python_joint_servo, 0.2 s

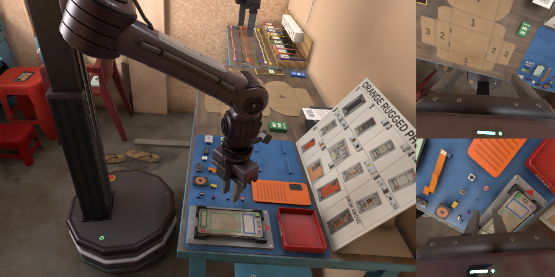R joints 72 85 -100 91 -62 -2 65, 368 -514 57, 0 0 -100, 51 -86 0, 26. L joints 118 9 -111 82 -78 30 161, 512 17 314, 0 0 -100, 0 -100 0, 110. Torso joints 796. Base. Camera 199 -1003 607, 16 78 -60, 99 -16 6
right.servo_j([1.254, 1.489, -1.742, 1.590, -1.077, -0.040, 1.128])
right.gripper.move(0.026)
left.servo_j([2.064, 0.164, -1.932, 1.434, -1.369, 0.517, 2.805])
left.gripper.move(0.110)
torso.move(0.796)
base.move(0.000, 0.000, 0.000)

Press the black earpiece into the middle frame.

right.servo_j([1.227, 1.554, -1.745, 1.727, -1.052, -0.086, 0.817])
